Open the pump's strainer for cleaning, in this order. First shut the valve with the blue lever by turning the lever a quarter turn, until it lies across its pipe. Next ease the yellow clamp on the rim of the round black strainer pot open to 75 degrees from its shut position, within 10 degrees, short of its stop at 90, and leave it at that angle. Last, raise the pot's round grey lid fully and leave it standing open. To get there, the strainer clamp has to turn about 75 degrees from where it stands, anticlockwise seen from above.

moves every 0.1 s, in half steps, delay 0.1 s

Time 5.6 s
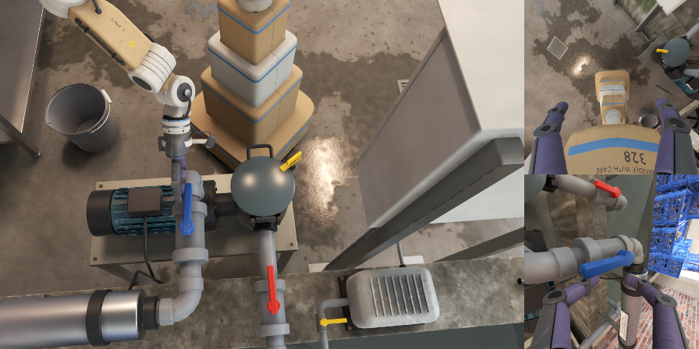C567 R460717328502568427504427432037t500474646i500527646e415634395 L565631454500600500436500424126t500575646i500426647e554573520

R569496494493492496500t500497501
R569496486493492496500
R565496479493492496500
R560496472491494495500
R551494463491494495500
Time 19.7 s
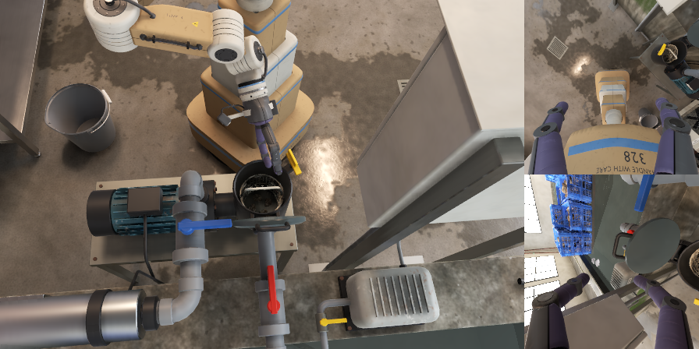C567 R510695336528558423480582554066t500459646i500541646e435640384 L566631454500600500436500424126t500575646i500426647e554572520

hold
hold
hold
hold
hold
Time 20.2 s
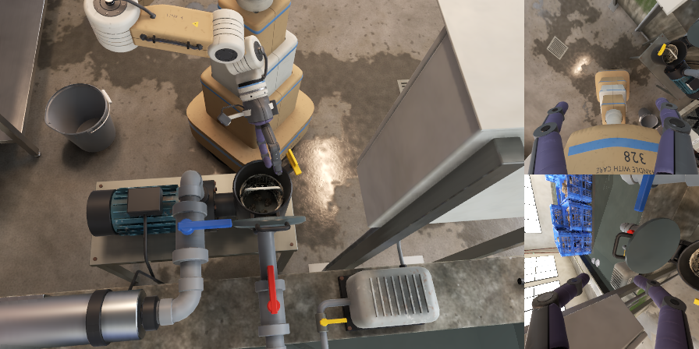C567 R510695336528558423480582554066t500459646i500541646e435640384 L566631454500600500436500424126t500575646i500426647e554572520

done
